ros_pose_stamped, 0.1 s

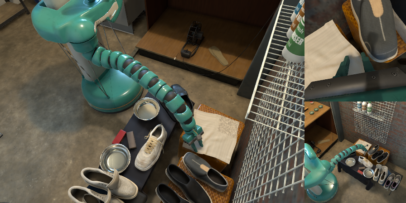R 908 -342 25, 50 -21 -84, -38 -93 0, 36. Camera 934 -781 1094, -31 47 -83, 88 47 -7
pose: {position: {x: 0.9085, y: -0.3422, z: 0.0249}, orientation: {x: 0.941, y: -0.184, z: 0.277, w: 0.056}}
gripper: {position: 0.0357}

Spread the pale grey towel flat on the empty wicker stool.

pose: {position: {x: 0.9084, y: -0.3422, z: 0.0248}, orientation: {x: 0.941, y: -0.183, z: 0.278, w: 0.056}}
